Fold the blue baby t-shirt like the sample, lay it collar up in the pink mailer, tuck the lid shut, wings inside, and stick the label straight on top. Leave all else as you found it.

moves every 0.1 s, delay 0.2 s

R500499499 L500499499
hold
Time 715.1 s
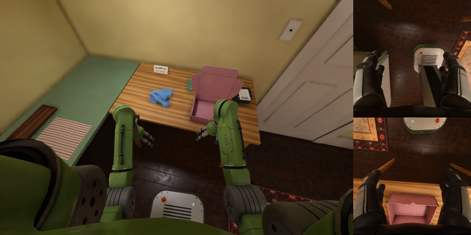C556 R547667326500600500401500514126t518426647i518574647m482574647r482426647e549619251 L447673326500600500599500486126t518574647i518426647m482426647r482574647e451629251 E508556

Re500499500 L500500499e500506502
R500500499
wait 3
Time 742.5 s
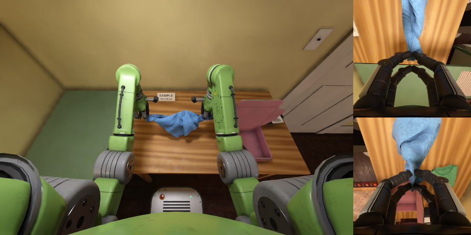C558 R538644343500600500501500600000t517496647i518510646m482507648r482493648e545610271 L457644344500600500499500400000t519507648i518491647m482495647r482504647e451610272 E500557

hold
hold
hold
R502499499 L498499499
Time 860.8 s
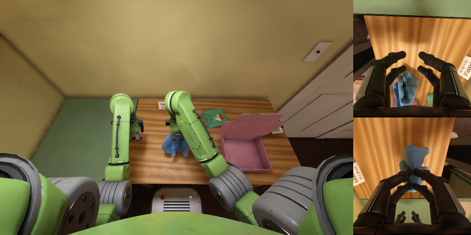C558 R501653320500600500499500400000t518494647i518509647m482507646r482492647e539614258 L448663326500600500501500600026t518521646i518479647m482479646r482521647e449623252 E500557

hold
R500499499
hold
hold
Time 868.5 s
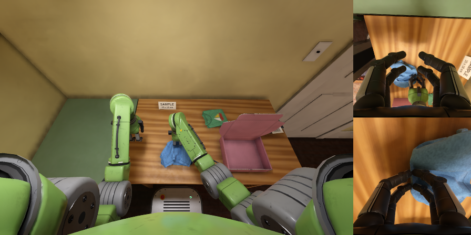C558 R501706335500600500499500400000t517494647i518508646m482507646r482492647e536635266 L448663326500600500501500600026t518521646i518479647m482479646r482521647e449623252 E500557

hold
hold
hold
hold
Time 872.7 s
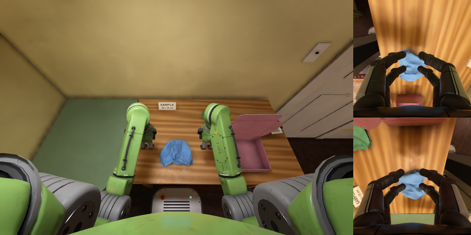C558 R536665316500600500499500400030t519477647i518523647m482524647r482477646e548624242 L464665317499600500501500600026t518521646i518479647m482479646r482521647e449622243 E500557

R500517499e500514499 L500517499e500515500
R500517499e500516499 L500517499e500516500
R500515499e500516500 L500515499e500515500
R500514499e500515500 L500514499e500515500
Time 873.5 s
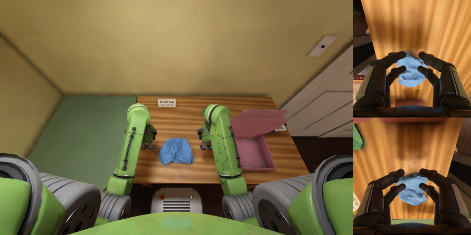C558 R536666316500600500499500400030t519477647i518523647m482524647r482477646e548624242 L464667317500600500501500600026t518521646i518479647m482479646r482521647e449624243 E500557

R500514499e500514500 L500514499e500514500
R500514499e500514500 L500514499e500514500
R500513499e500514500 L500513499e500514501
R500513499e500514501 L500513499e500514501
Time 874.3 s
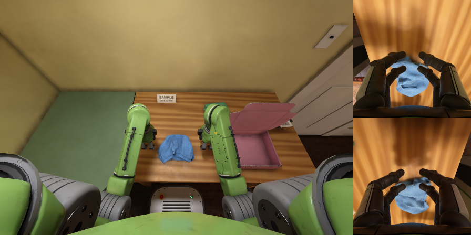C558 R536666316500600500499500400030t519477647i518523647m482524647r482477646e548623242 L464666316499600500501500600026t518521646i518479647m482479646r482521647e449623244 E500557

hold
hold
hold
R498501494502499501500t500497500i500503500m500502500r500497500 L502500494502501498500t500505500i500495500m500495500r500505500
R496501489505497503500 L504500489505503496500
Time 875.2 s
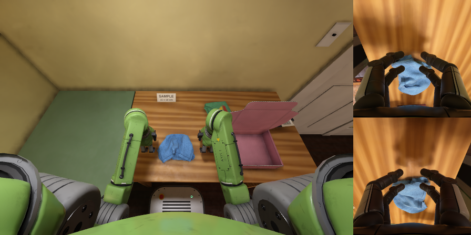C558 R533665309493599512506512401036t519474647i518526647m482525647r482474646e550627230 L467666310508599511508488599035t518526646i518475647m482475646r482526647e446626231 E500557

R487502483510493507500 L512501482509507493500
R487503485508494507500 L513503484507506494500
R486504487506495506500 L514505485506505494500
R485506487505495505500 L515506486505506495500
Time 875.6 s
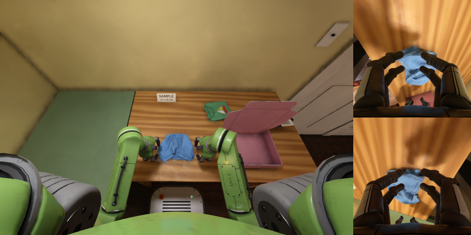C557 R527666302482595525513528405036t519474647i518526647m482526647r482474646e554629215 L473666303519595524515473595036t518526646i518474647m482474646r482526647e442628217 E500557

R484509488504494505500 L516508487505506495500
R484511489504494505500 L517510488505505495500
R484511490505495505500 L517512489505505495500
R483512491505495505500 L517512490504505495500
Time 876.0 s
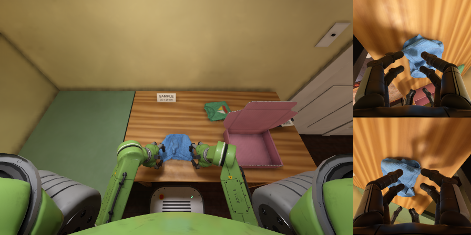C557 R521669298474592529518534408036t519474647i518526647m482526647r482474646e559629207 L479669298527592529520465592036t518526646i518474647m482474646r482526647e436627208 E500557

R486511494503496504500 L514510492503504496500
R490508497502497503500 L510508495503503497500
R494504499 L506504498
R498501500501500501500e501514500 Le500516500
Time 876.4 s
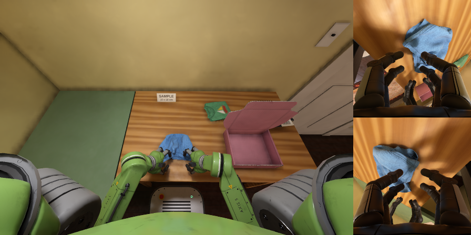C557 R514674295466588533522541412036t519474647i518526647m482526647r482474646e564628204 L486674294535588532524458588036t518526646i518474647m482474646r482526647e429626206 E500557

R500500500
L500500500e503516500
Re500499500 Le502517501
hold
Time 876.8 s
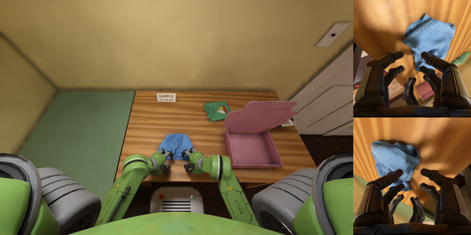C557 R513674295465587534522542412036t519474647i518526647m482526647r482474646e564632204 L486674293536588532524458587036t518526646i518474647m482474646r482526647e429628205 E500557

hold
hold
hold
hold
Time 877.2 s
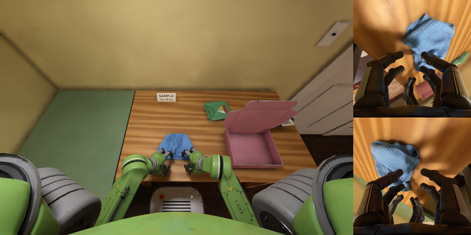C557 R513673295465588533522542412036t519474647i518526647m482526647r482474646e564631204 L486673293536588532524458587036t518526646i518474647m482474646r482526647e429630206 E500557

R500501501 L501501501
R500501502
hold
hold
hold
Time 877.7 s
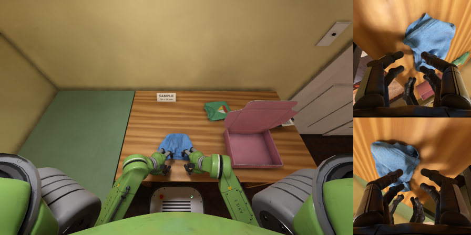C557 R513674295465588533522542412036t519474647i518526647m482526647r482474646e564631204 L487673294536588532524458587036t518526646i518474647m482474646r482526647e429630206 E500557

R499499500499503500500t500505500i500495500m500495500r500504500 L496498502499499500500
R499497500498507499500 L492496503498497501500
R498496500498512499500r500504500 L488494505497496503500
R497496500497515499500t500503499i500496499m500496499r500503499 L486493507496495504500
R497495500496516499500t500506498i500491497m500491497r500509498 L485493508496494504500
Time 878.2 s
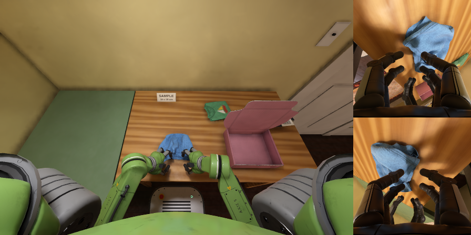C557 R513673295468588534516541410028t519478647i518522647m482522647r482477646e567631207 L484672294534589532522460589036t518526646i518474647m482474646r482526647e432630206 E500557

R497495501496516498500t499500500i500499500m500499500r500501500 L484493507496493504500
R496496501497516498500t500498501i500502501m500502501 L484493507496493504500
R495496500496517498500t500497501 L486493508496494504500
R495496501496517499500 L487494508496494505500
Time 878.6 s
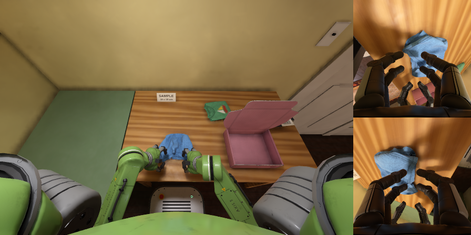C557 R512671295479591536494536407020t518481646i518517645m482517645r482482645e571633214 L477669297526592529516466593036t518526646i518474647m482474646r482526647e437631209 E500557

R495497501496516499500 L487495508496494505500
R496498501496516498500 L487495508496494504500
R495498501496516498500 L488495508496494504500
R495498501496516498500 L489496508496494504500
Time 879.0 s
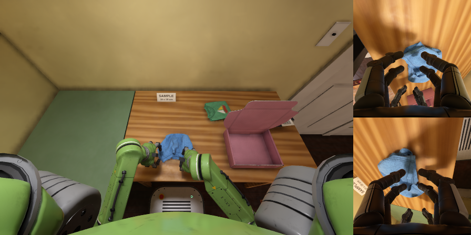C558 R510669295491593535468530410026t518479646i518521647m482521647r482479646e569635223 L471666301517595525508473596036t518526646i518474647m482474646r482526647e441632215 E500557

R495499501496516499500 L490497509496494504500
R495500501497516500500 L490498509496495503500
R495500501497516501500 L491499508496498502500
R495499501497516503500 L491499508496499502500
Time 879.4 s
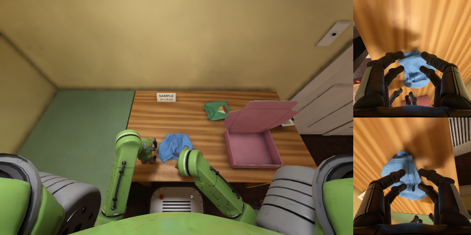C558 R509669296499595531450527418026t518479646i518521647m482521647r482479646e563636230 L466665304510597521502479598036t518526646i518474647m482474646r482526647e444631222 E500557

R495499501497516504500 L491498509497500502500
R495500501497516504500 L492498509497500502500
R494500502498516504500 L492499509497500502500
R494501502498516503500 L492499509497500502500
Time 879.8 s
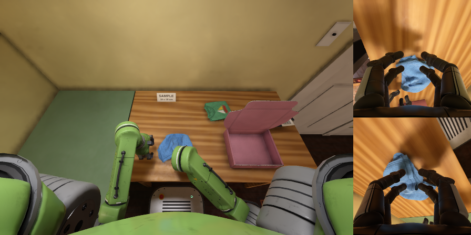C558 R506669296502596527428520433026t518479646i518521647m482521647r482479646e559637233 L462665309507599515501485599036t518526646i518474647m482474646r482526647e447631228 E500557

R493501502497516503500 L492499509497500501500
R493500502497516504500 L493499510497500501500
R493500503498516504500 L493499510497499502500
R493501502498516504500 L494499509497499502500
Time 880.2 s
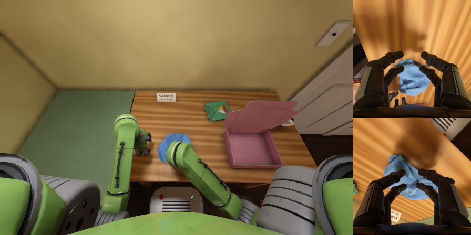C558 R504669297503597523415515450026t518479646i518521647m482521647r482479646e555638237 L459664312506599511501489599036t518526646i518474647m482474646r482526647e448630235 E500557

R492502502497516504500 L494499510497500502500
R492502503497516504500 L494499510497500502500
R492502503498516504500 L495498510497500501500
R492502503498516504500 L496499510497500501500
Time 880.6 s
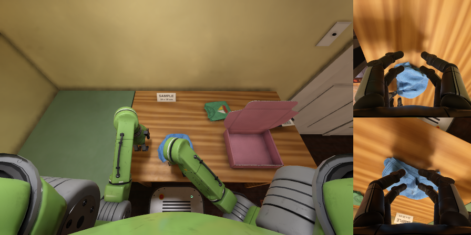C558 R500670298503598518403507475026t518479646i518521647m482521647r482479646e551639240 L456664317503600505501495600036t518526646i518474647m482474646r482526647e449628242 E500557

R492502503498515504500 L496499510497500501500
R493502502498512503500 L497499508498500501500e500491511
R495501501498509502500 L498499505499500501500e500491507
R498500500499505501500 L500499502499500501500
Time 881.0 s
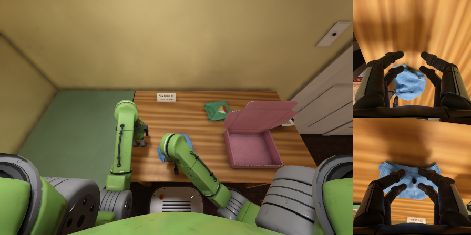C558 R497671300501599515400502495026t518479646i518521647m482521647r482479646e548640243 L454664321502600501501499600036t518526646i518474647m482474646r482526647e449625248 E500557

L500499500
R500500499
hold
hold
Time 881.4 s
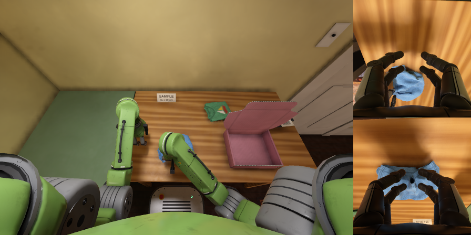C558 R496673300501599513400501501026t518479646i518521647m482521647r482479646e547641243 L454665322500600499501501600036t518526646i518474647m482474646r482526647e449625249 E500557

hold
R501499499
R501498498 L500499498
R500499498
hold
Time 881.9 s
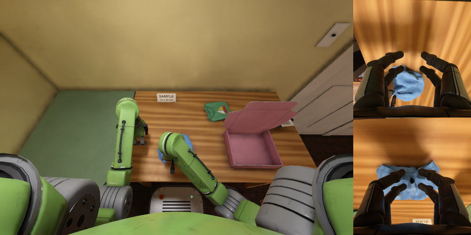C558 R496672300501599513400501501026t518479646i518521647m482521647r482479646e547640243 L454665322500600499501501600036t518526646i518474647m482474646r482526647e449625249 E500557

hold
hold
R500498502499500500500
R500497506498500500500
R500496510496500500500
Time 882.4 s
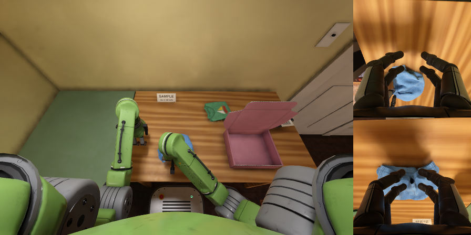C558 R496672300501599513400501501026t518479646i518521647m482521647r482479646e547640244 L454665322500600499501501600036t518526646i518474647m482474646r482526647e449625249 E500557

R500497513494500500500
R500499515494500501500
R500500516495500500500
R500501513496500500500
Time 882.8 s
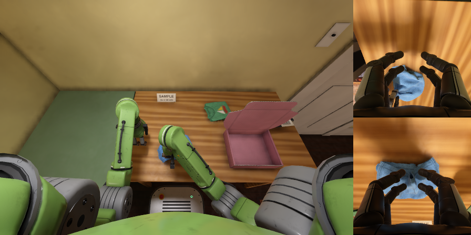C558 R496672305500600505400500501026t518479646i518521647m482521647r482479646e543638249 L454665322500600499501501600036t518526646i518474647m482474646r482526647e449625249 E500557

R501504508497500500500
R501508504498500500500
R500511501
R500511500
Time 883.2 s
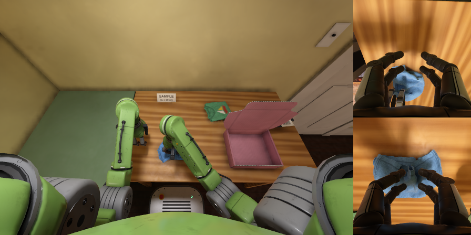C558 R496673309501600500400501501026t518479646i518521647m482521647r482479646e540637253 L454665322500600499501501600036t518526646i518474647m482474646r482526647e449625249 E500557

R500509499
R500505499
hold
hold
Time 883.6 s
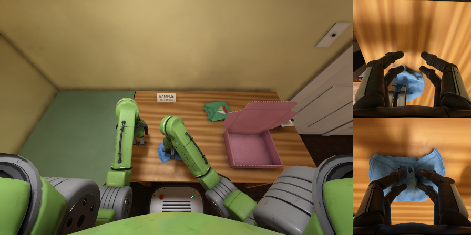C558 R495678310501600499400501501026t518479646i518521647m482521647r482479646e540639253 L454665322500600499501501600036t518526646i518474647m482474646r482526647e449625249 E500557

hold
Rt500502500i500497500m500497500r500502500
Rt500505500i500495500m500495500r500504500
Ri500495500m500495500
Rt500505500i500495500m500495500r500504500
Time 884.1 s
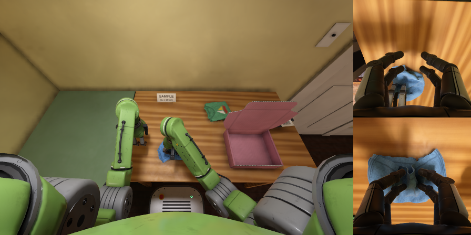C558 R495678310501600500400501501022t518481646i518519647m482519647r482480646e540639253 L454665322500600499501501600036t518526646i518474647m482474646r482526647e449625249 E500557

Rt500505500i500495500m500495500r500504500
Ri500495500m500495500
Rt500505500i500495500m500495500r500504500
Rt500505500i500495500m500495500r500504500
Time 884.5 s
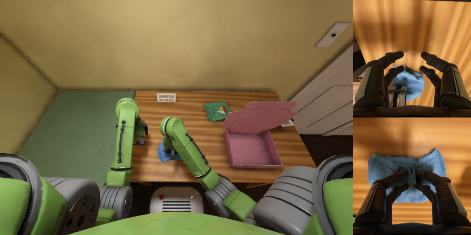C558 R495678310501600500400501501009t518488646i518512647m482512647r482485646e540639253 L454665322500600499501501600036t518526646i518474647m482474646r482526647e449625249 E500557

Ri500495500m500495500
Rt500505500i500495500m500495500r500504500
Rt500505500i500494500m500494500r500504501
Rt500505500i500493500m500494500
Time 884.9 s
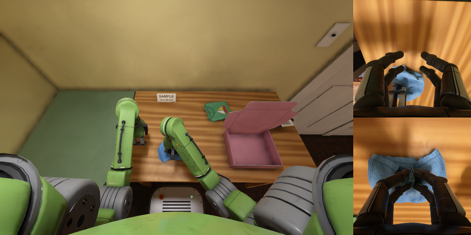C558 R495678310501600500400501501001t518491647i518509647m482508647r482489646e540639253 L454665322500600499501501600036t518526646i518474647m482474646r482526647e449625249 E500557

Rt500507499i500492499m500494499r500505500
Rt500503499i500496498m500494499r500507499
Rt500503498r500508498
Rt500505498i500493497m500495498r500504498
Rt500516493i500478489m500480489r500519490
